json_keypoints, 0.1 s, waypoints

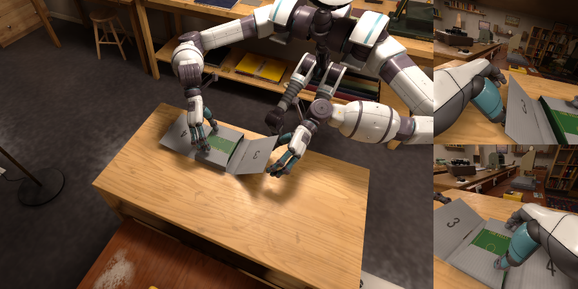R 819 -109 916, -10 48 -87, 95 31 7, 89, tips 21 3 154, 30 113 155, 6 113 154. L 778 137 920, 56 -50 -66, -79 -56 -24, 90, tips 21 -3 153, 30 -113 155, 6 -113 154. Base. Camera 1317 305 1685, -49 -38 -78, -60 80 -1
{"right": {"points": [830.2, -166.7, 1019.9, 766.7, -125.2, 912.0, 870.7, -91.8, 919.1], "thumb": [21.5, 3.2, 154.0], "index": [29.7, 112.8, 155.1], "middle": [5.8, 113.3, 154.2]}, "left": {"points": [710.9, 197.5, 999.7, 734.3, 106.5, 907.1, 821.0, 168.2, 933.2], "thumb": [21.4, -2.9, 153.4], "index": [29.7, -112.9, 154.7], "middle": [5.7, -112.8, 154.2]}, "base": [0.0, 0.0, 0.000]}

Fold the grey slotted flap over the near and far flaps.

{"right": {"points": [831.2, -165.9, 1016.9, 779.6, -120.5, 909.9, 859.3, -95.0, 915.2], "thumb": [21.9, 19.8, 154.0], "index": [29.7, 101.9, 155.1], "middle": [5.8, 106.3, 154.2]}, "left": {"points": [722.9, 149.0, 1018.6, 742.9, 61.8, 921.5, 831.6, 120.9, 949.1], "thumb": [21.8, -2.3, 153.4], "index": [29.6, -112.8, 154.6], "middle": [5.8, -113.0, 154.2]}, "base": [-0.4, 0.6, 0.000]}
